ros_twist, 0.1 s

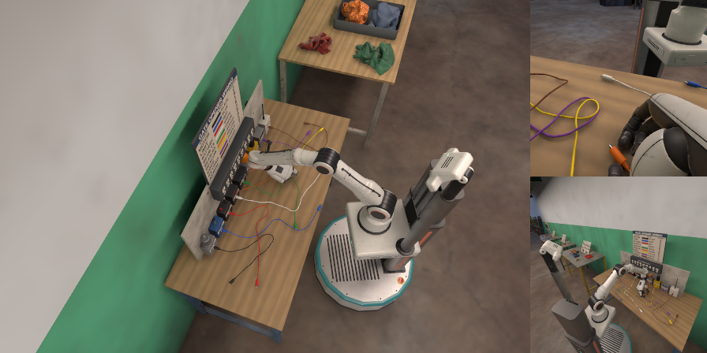R 485 -369 1, -11 -46 -88, -87 47 -13, 14, tips 24 41 155, 25 91 155, 9 62 105, -14 57 94, -31 55 84. Base. Camera 560 721 1819, 2 -50 -87, -100 5 -5

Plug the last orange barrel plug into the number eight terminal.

twist: {linear: {x: 0.000, y: 0.000, z: 0.000}, angular: {x: 0.00, y: 0.00, z: 0.00}}
gripper: {position: 0.008}
thumb: {thumb_x: 0.000, thumb_y: 0.000, thumb_z: 0.000}
index: {index_x: 0.000, index_y: 0.000, index_z: 0.000}
middle: {middle_x: 0.000, middle_y: 0.000, middle_z: 0.000}
ring: {ring_x: 0.000, ring_y: 0.000, ring_z: 0.000}
little: {little_x: 0.000, little_y: 0.000, little_z: 0.000}
cmd_vel: {linear: {x: 0.000, y: 0.000}, angular: {z: 0.00}}
